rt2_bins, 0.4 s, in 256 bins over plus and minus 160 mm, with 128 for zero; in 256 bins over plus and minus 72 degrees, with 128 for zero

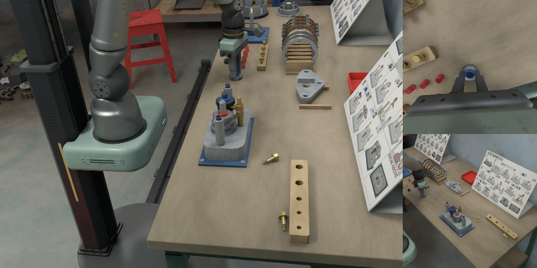R 372 203 22, 0 0 -100, -28 -96 0, 23. Camera 550 -1071 638, -20 81 -55, 98 18 -9

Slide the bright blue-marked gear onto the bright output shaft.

0 128 126 134 128 128 128 255
